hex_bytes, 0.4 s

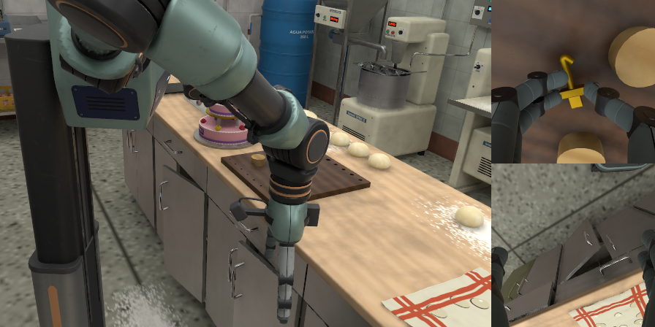R 80 460 586, 0 100 0, -1 0 100, 126, tips 0 -75 146, 12 74 147, -12 74 147. L 152 677 1541, 2 100 -1, -70 2 71, 17, tips 0 19 145, 12 -13 145, -12 -18 147. Base. Camera 727, 2 41 91, 100 -6 0

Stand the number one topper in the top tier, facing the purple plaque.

8008008008008008000008008008008008008008008008008067F372B800800800FA780080E8018007D880A8007E8804800800800
